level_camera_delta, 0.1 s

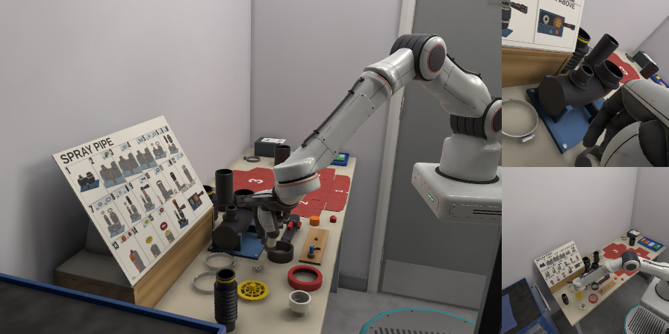R 40 514 912, -2 99 12, -23 -12 96, 5, tips 24 48 155, 25 85 156, 9 62 105, -14 57 94, -30 55 85. Base. Camera 586, 0 32 95, 100 -1 0

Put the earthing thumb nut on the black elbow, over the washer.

R499517485500491501499t500500500i500500500m500500500r500500500l500500500 B500500500
